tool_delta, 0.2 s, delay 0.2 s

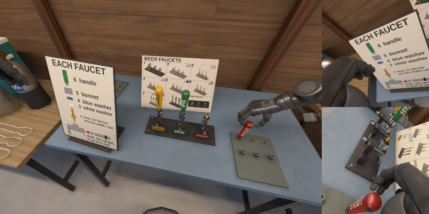R 392 489 376, 0 100 -1, -95 0 31, 44, tips 15 17 124, 24 76 125, 6 77 125, -10 40 66, -22 39 59. L -323 195 221, 0 100 0, 16 0 -99, 96, tips 15 12 123, 21 -106 124, 4 -106 125, -13 -107 122, -28 -104 102. Base. Head -9 45. Camera 618, 0 71 70, 100 0 0

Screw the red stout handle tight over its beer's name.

R500500500500500500476t500512500i500488500m500487500r500500500l500500500 L500500500500500500500 B500500500
